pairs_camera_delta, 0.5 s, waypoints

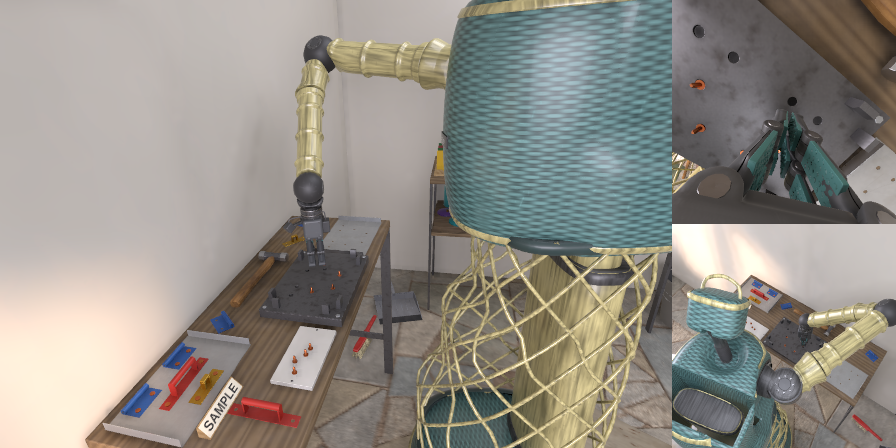R -59 108 1227, 8 91 42, -7 -41 91, 4. Base. Camera 664, -8 -91 -41

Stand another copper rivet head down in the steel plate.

position x=+1 y=+10 z=+7 rotation rx=+0.2 ry=+0.0 rz=+0.1 grip=-4 | base forward=+0 left=+0 turn_left=+0.0
